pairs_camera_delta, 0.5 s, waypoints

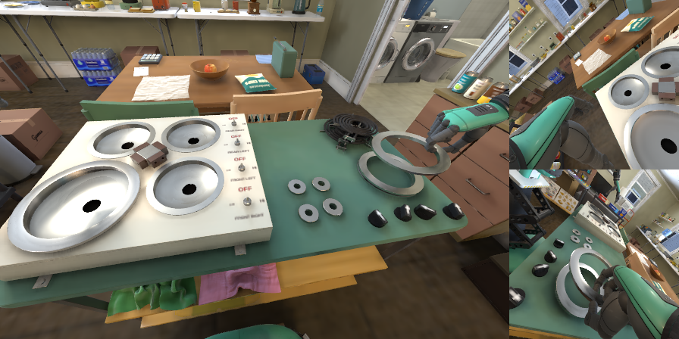R 474 -46 485, -15 67 72, -99 -14 -7, 6, tips 17 32 105, 20 62 109, 6 45 63, -10 42 56, -22 42 51. L -451 -80 286, -4 69 72, 17 72 -67, 96, tips 15 12 123, 21 -106 124, 4 -106 125, -13 -107 122, -28 -104 102. Base. Head -10 33. Camera 1196, 4 -69 -73

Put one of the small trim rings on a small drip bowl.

R: position x=-75 y=-19 z=-39 rotation rx=+0.0 ry=-1.4 rz=-1.2 grip=-6 thumb thumb_x=+1 thumb_y=+8 thumb_z=-3 index index_x=+1 index_y=-13 index_z=-8 middle middle_x=+0 middle_y=+0 middle_z=+0 ring ring_x=+0 ring_y=+0 ring_z=+0 little little_x=+1 little_y=-1 little_z=+1 | L: position x=+0 y=+0 z=+0 | base forward=+0 left=+0 turn_left=+0.0
